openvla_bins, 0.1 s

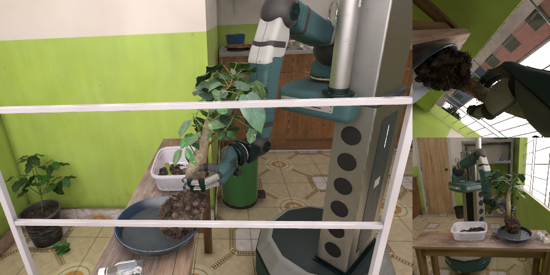R -46 99 719, -99 12 -5, 9 37 -92, 45, tips 15 17 125, 24 77 126, 6 77 126. Camera 509, -4 -92 -38

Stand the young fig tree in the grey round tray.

128 128 128 128 128 128 118 128 128 128 128 128 128 128 128 128
